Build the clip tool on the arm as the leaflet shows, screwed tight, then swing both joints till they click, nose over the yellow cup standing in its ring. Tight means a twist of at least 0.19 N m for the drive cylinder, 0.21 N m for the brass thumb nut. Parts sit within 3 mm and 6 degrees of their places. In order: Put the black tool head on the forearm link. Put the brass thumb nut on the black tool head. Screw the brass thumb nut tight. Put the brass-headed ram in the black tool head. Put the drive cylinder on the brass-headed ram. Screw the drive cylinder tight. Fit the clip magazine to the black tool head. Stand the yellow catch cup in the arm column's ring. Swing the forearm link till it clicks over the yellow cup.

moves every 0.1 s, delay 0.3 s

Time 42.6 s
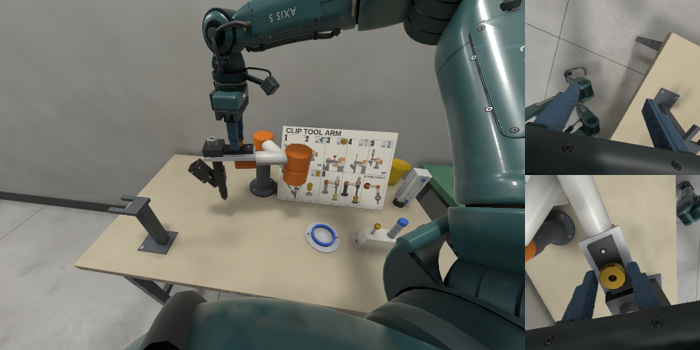C541 R486557350500600500487500401039e553491317 L384570271500600500497500600078e371530198 E478541

R500500500500442500500
R500501500500441500500e504511508
R500500500500441501500
R500500500500440501500
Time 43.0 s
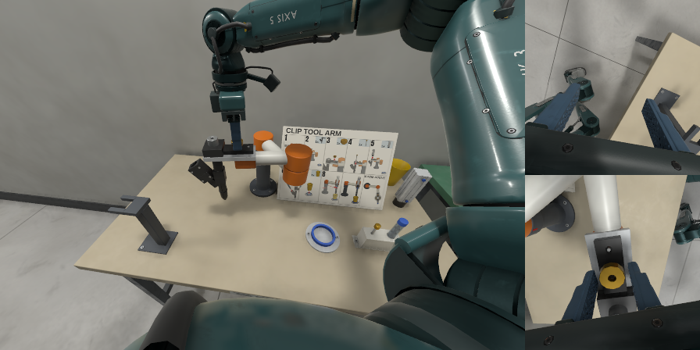C541 R486557350500600500545500410039e555495320 L384570271500600500497500600078e371530198 E478541

R500500500500440501500
R500500500500441501500e502510505
R500500500500441500500
R500500500501440500500
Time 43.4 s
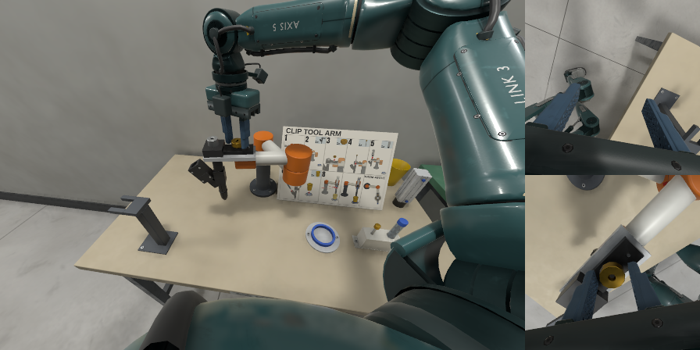C541 R486557350500600500598500479039e557501324 L384570271500600500497500600078e371530198 E478541

R500500500500440501500
R500500500500441501500
R500500501500441501500e501508504
R500501500500440500500
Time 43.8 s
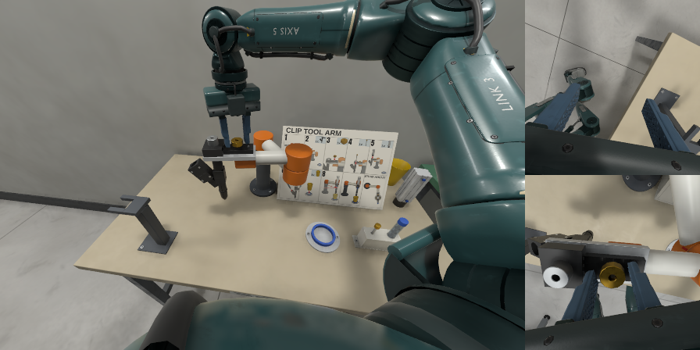C541 R486556350500600500584500554039e558505326 L384569271500600500497500600078e371530198 E478541

R500500500500440500500
R500500500500440501500
R500500500500441501500e501507503
R500500500500441501500
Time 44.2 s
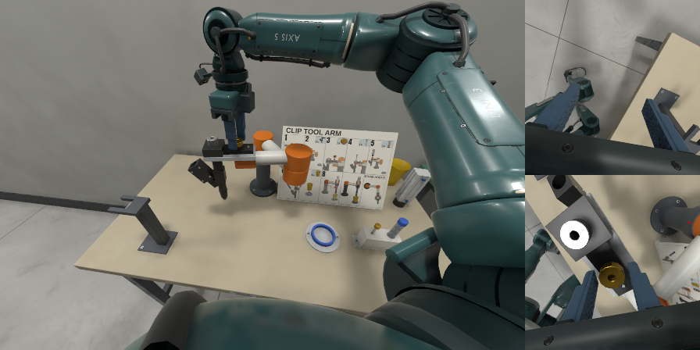C541 R486557350500600500510500600039e558509328 L384569271500600500497500600078e371530198 E478541

R499500500500440501500
R500501500500440500500
R500500500500441500500e499506502
R500500500500441501500
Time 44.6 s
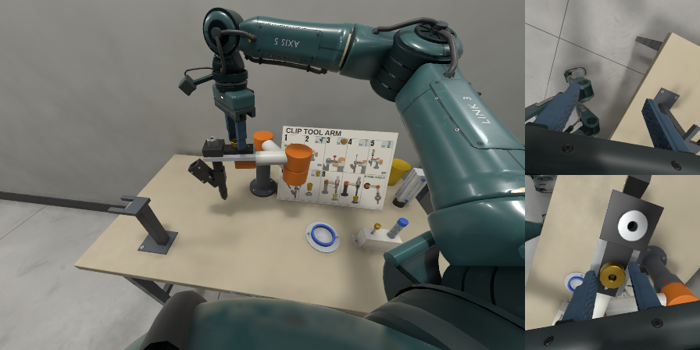C541 R486557350500600500429500570039e558513330 L384570271500600500497500600078e371530198 E478541

R500500500500440501500
R500500500500443500500e501505501
R500500500501459500500
R500500500500477500461
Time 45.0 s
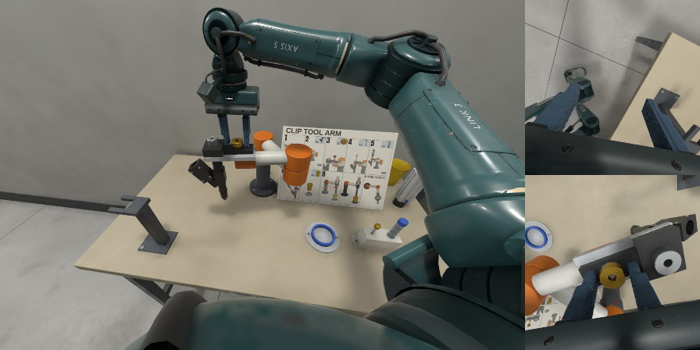C541 R486557350500600500401500488039e558517331 L384570271500600500497500600078e371530198 E478541

R500500500500490500500
hold
hold
R500500500500505500500
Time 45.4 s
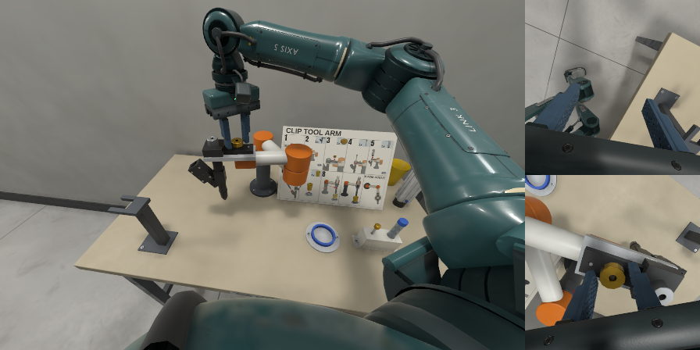C541 R486557350500600500420500439033e557517331 L384570271500600500497500600078e371530198 E478541

R500500500500525500500
R500500500500547500500
R500500500500558500500
R500500500500560499500e501491497
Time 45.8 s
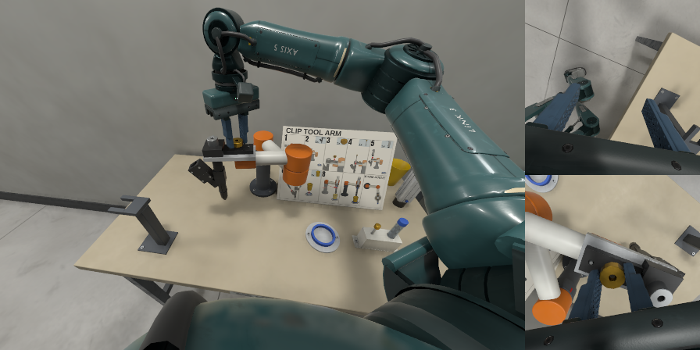C541 R486557350500600500417500445029e557517331 L384570271500600500497500600078e371530198 E478541

R500500500499560499500
R500500500499560499500
R500500500500559499500e500491496
R500500500500559499500
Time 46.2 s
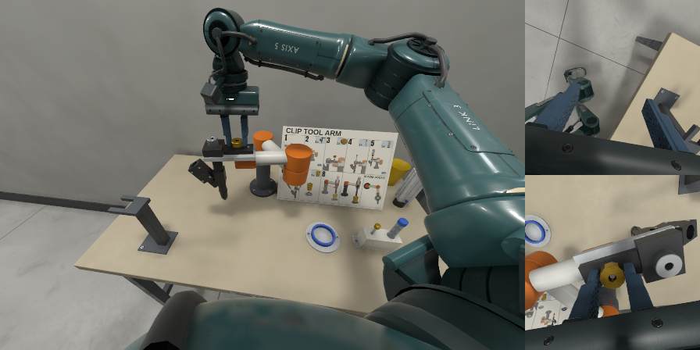C541 R486557350500600500404500527029e558514330 L384570271500600500497500600078e371530198 E478541

R500500500500560499500
R500500500500560499500
R500500500499560499500e499490496
R500500500499560500500
